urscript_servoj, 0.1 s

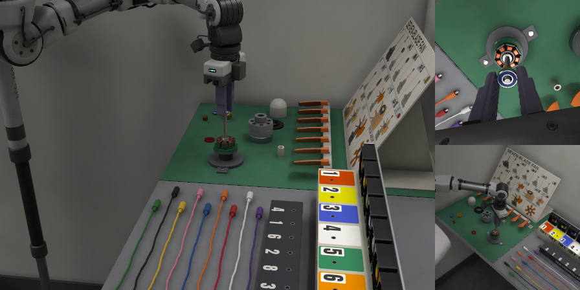R joints -56 103 89 106 -102 -88 -29, 722 23 955, -1 1 -100, 34 94 1, 22. Torso joints 628. Base. Camera 909 -1207 1437, -15 90 -42, 99 16 -1
servoj([-0.9801, 1.7918, 1.5562, 1.8487, -1.7874, -1.5376, -0.5142])
rq_move(203)
set_torso([0.628])
set_base([0.000, 0.000, 0.0000])

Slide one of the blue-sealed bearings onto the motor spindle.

servoj([-0.9801, 1.7576, 1.5886, 1.8603, -1.7463, -1.5103, -0.5211])
rq_move(255)
